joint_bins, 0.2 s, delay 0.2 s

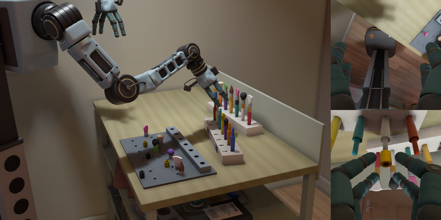R joints 18 25 8 87 2 -81 -55, 549 -505 140, 37 -40 -84, 73 69 0, 26, tips 18 -21 131, 19 21 131, -19 19 131, -19 -19 131. L joints 108 4 -86 83 -73 97 -8, 406 -70 390, 0 0 -100, 0 -100 0, 112, tips 19 66 131, 19 -66 131, -19 -66 131, -19 66 131. Torso joints 792. Base. Camera -635 -1209 610, 72 60 -35, 62 -78 -5

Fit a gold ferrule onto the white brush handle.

130 129 128 126 128 128 127 56 128 128 128 128 128 128 128 128 128 128 128 128 128 128 128 128 128 128 128 255 128 128 128 128 128 128 128 128 128 128 128 128 128 128 128 128
